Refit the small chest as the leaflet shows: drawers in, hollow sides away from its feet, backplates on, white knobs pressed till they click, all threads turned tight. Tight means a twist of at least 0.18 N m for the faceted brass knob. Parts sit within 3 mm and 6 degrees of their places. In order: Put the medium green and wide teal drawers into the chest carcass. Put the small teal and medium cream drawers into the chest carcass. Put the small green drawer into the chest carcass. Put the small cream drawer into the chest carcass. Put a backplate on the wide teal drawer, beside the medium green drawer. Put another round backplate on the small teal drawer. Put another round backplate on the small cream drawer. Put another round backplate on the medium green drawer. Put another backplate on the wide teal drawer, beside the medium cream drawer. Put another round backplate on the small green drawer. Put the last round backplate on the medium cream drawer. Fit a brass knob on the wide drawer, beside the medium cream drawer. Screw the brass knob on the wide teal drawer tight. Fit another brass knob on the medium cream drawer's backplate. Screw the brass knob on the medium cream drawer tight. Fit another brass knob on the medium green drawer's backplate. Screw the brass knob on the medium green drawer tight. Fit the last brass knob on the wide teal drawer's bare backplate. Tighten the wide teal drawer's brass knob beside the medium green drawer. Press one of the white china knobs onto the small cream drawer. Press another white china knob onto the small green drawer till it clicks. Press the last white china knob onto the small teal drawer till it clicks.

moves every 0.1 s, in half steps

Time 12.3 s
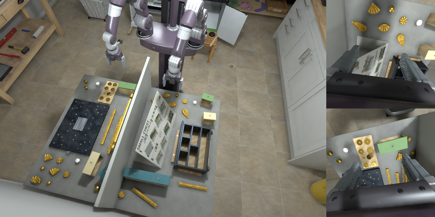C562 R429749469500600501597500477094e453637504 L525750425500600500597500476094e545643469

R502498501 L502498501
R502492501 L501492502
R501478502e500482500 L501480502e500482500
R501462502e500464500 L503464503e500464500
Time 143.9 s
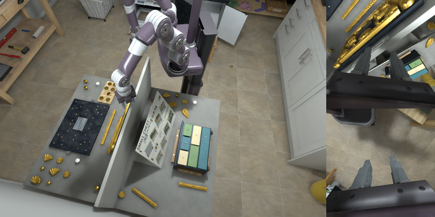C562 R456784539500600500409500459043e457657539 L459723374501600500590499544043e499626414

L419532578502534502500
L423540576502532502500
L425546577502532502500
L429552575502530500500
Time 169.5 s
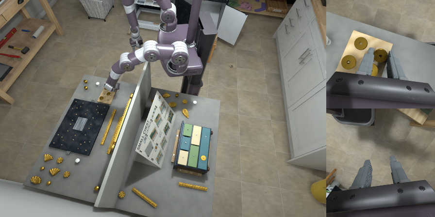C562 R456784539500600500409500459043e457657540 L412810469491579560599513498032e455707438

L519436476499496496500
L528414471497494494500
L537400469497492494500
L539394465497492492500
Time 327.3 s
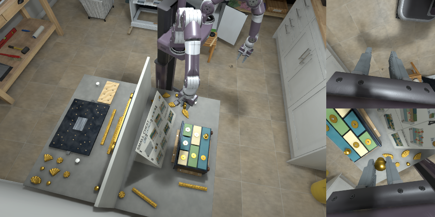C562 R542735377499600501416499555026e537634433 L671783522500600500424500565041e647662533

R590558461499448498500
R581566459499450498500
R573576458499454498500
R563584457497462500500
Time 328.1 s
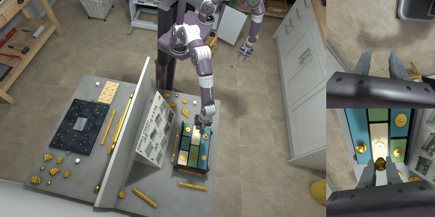C562 R567771360500600501400500506026e552666412 L671783522500600500424500565041e647661533

R506576481
R500544490497498500500
hold
R500498503
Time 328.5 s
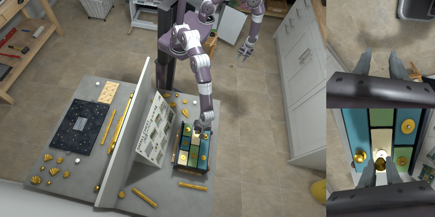C562 R567779357500600500400500504026e553676409 L671783522500600500424500565041e647661533

hold
R500502503
R496520505
R495538506
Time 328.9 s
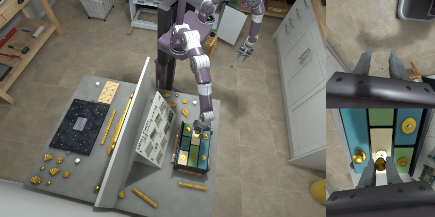C562 R567782358500600500400500504026e553678409 L671783522500600500424500565041e647661533

R495534506
R498520504
R500510503
R500508503
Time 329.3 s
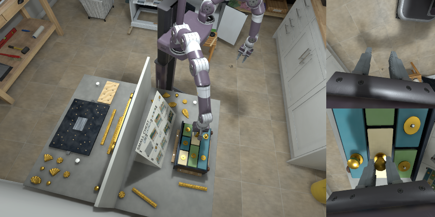C562 R566787358500600500400500504026e553682408 L671783522500600500424500565041e647661533

R500508503
R498510504500508500500
R498506504500546500500
R500502503499586498500
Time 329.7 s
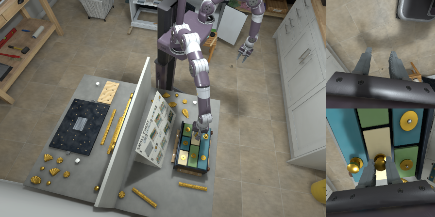C562 R566788358500600500403500525026e553684408 L671783522500600500424500565041e647661533

R500502503499610498500
R500502503500616497500
R500502503502616499500
R500502503502614499500
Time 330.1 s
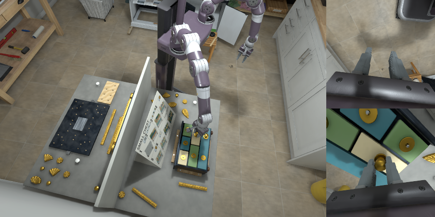C562 R566788358499600500452500588026e553684408 L671783522500600500424500565041e647662533

R500502503499614498500
R500502503500616497500
R500502503500616497500
R500500503502616499500
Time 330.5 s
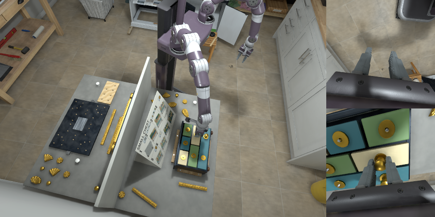C562 R566788358500600500532500595026e553684408 L671783522500600500424500565041e647662533

R500500503502616499500
R500500503500616497500
R500500503499616498500
R500500503500616497500
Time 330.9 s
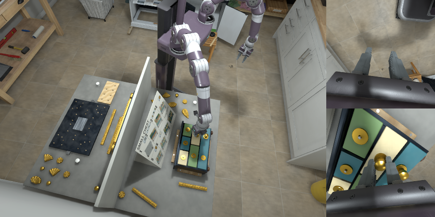C562 R566788358500600500592500540026e553684408 L671783522500600500424500565041e647662533

R500500503500614497500
R500500503500616497500
R500500503500616497500
R500500503500616497500
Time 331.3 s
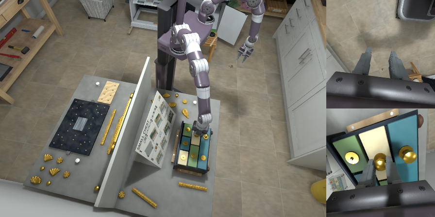C562 R566788358500600500591500460026e553684408 L671783522500600500424500565041e647662533

R500500503500614497500
R500500503500614497500
R500500503499616498500
R500500503499616498500
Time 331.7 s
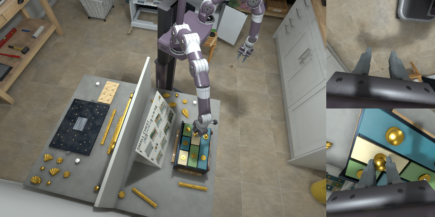C562 R566788358500600500533500405026e553684408 L671783522500600500424500565041e647662533

R500500503499616498500
R500500503499616498500
R500500503499614498500
R500500503499616498500
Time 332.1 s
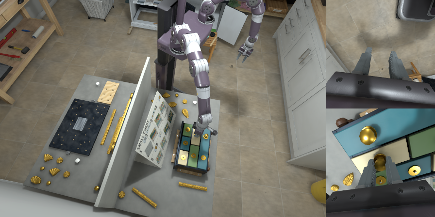C562 R566788358500600500452500412026e553684408 L671783522500600500424500565041e647662533

R500500503499616498500
R500500503499608498500
R500500503500570500500
hold
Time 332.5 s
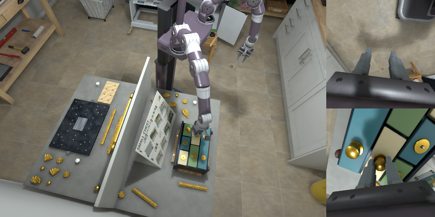C562 R566788358499600500410499456026e553684408 L671783522500600500424500565041e647662533

hold
hold
R500500503500500500510
hold
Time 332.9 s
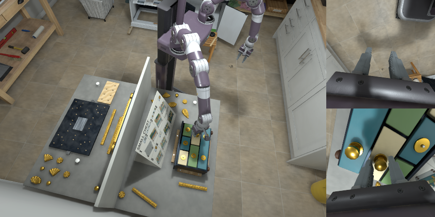C562 R566789358499600500410499456036e553684408 L671783522500600500424500565041e647662533

hold
hold
R498494504502492499500
R498492504500476497500
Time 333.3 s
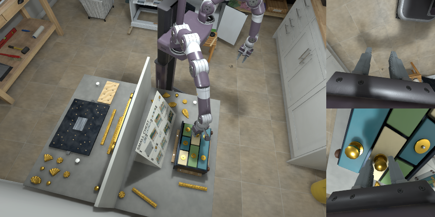C562 R566789358500600501412500453036e553684408 L671783522500600500424500565041e647661533

R500492503499450498500
R500494503500418500500
R501498504501398502500
R500498503500394500500
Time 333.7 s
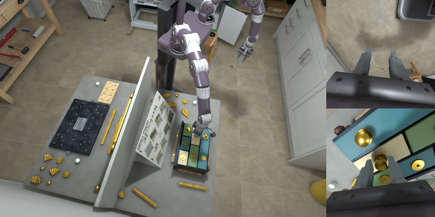C562 R566788358500600501454501411036e553684408 L671783522500600500424500565041e647661533

R500498503500392500500
R498498504498392501500
R500498503498392501500
R500496503500392500500
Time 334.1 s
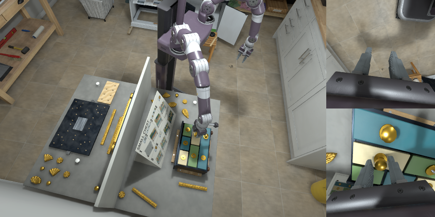C562 R566788358500600500530501405036e553683408 L671783522500600500424500565041e647661533

R500496503500392500500
R498498501500392500500
R500498503500390500500
R498498504498390501500
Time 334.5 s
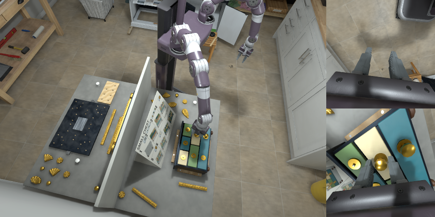C562 R566788358500600501589500455036e553684408 L671783522500600500424500565041e647661533

R500496503498392501500
R500498503500392503500
R500498503501392502500
R500498503500392500500
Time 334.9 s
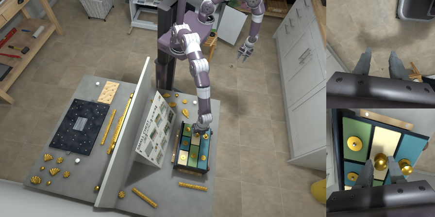C562 R566788358499600500595501531036e553684408 L671783522500600500424500565041e647661533

R500496503500392500500
R498496504498392501500
R498498504498392501500
R500498503498392501500
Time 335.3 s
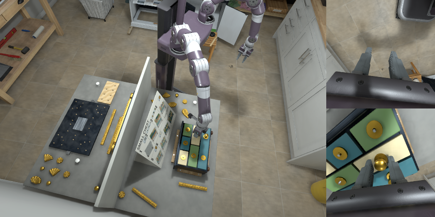C562 R566788358500600500545501589036e553683408 L671783522500600500424500565041e647661533

R500498503498390501500
R500498503501392502500
R500498503501392502500
R501496502498392501500
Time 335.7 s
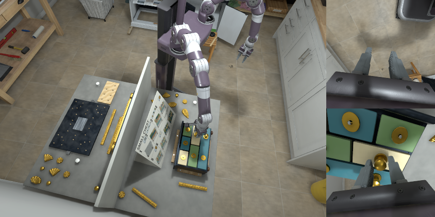C562 R566788358500600500469500595036e553683408 L671783522500600500424500565041e647661533

R500496503498392501500
R500498503500392500500
R500498503500392500500
R500498503500392500500
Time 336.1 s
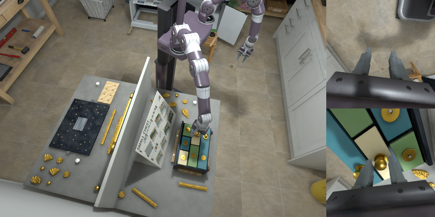C562 R566788358500600500411500545036e553683408 L671783522500600500424500565041e647661533

R500496503498414501500
R500498503498456501500
R500498503500488500500
hold
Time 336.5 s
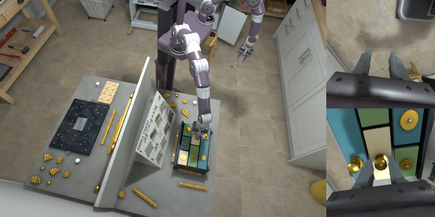C562 R566788358500600500401500517036e553683408 L671783522500600500424500565041e647661533

hold
R497496502499500498464
hold
R500496503
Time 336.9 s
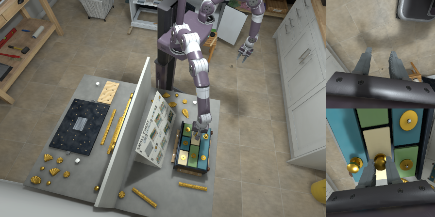C562 R566788358501600500401501517026e553683408 L671783522500600500424500565041e647661533

hold
R500498503500510500500
R500498503500526500500
R500498503500550500500
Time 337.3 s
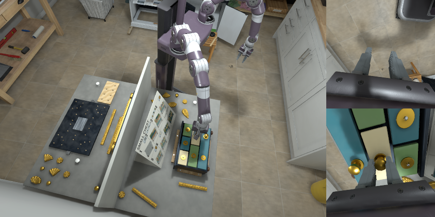C562 R566788358501600500405501530026e553683408 L671783522500600500424500565041e647661533

R500498503500580500500
R500498503500600500500
R500498503500608500500
R500498503499610498500
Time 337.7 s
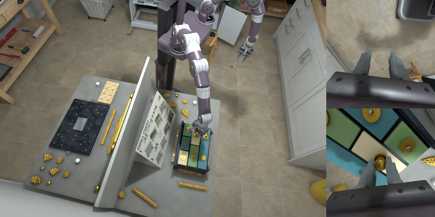C562 R566788358500600499447500585026e553683408 L671783522500600500424500565041e647661533

R500498503499610498500
R500498503500608497500
R500498503500610497500
R498498504499610498500
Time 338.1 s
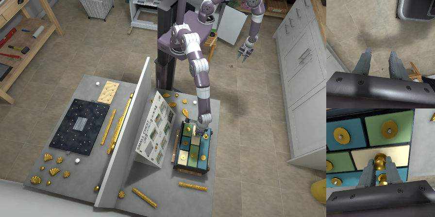C562 R566788358500600500524500597026e553683408 L671783522500600500424500565041e647661533

R500498503500608500500
R500498503500608500500
R500498503500608500500
R500498503499608498500
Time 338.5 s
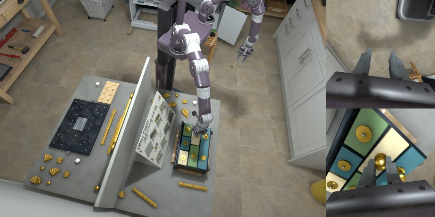C562 R566788358499600500585501552026e553683408 L671783522500600500424500565041e647661533

R500498503499610498500
R500498503500610497500
R500498503500610497500
R500498503500608497500
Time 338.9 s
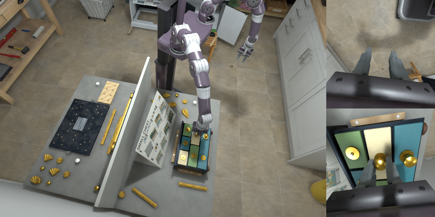C562 R566788358499600501597501476026e553684408 L671783522500600500424500565041e647662533

R501498504499608498500
R501498504499610498500
R500498503499610498500
R500498503499608498500
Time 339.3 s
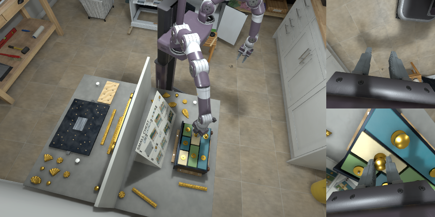C562 R566788358499600501559501420026e553684408 L671783522500600500424500565041e647661533

R500498503499608498500
R500498503499608498500
R500498503499610498500
R501496502499610498500
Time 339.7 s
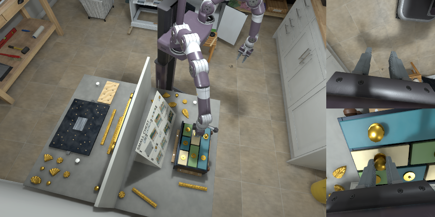C562 R566788358500600501475501403026e553684408 L671783522500600500424500565041e647661533

R501496502499610498500
R501496502499610498500
R500496503499608498500
R500496503499586498500
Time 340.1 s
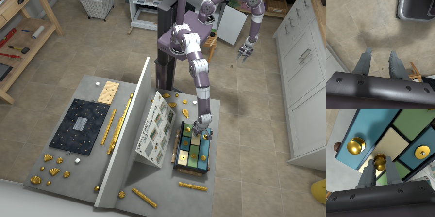C562 R566788358501600500414501448026e553684408 L671783522500600500424500565041e647661533

R500496503500544500500
hold
hold
R500496503499500498510
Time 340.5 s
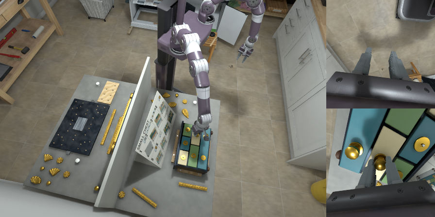C562 R566788358500600500409501458026e553684408 L671783522500600500424500565041e647661533

hold
hold
hold
R500500503500492500500
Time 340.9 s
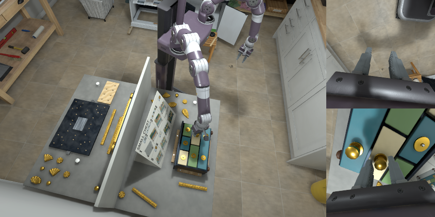C562 R566788358501600500409501458036e553683408 L671783522500600500424500565041e647661533

R500498503500454500500
R500498503498414501500
R500496503498392501500
R498498504500388503500
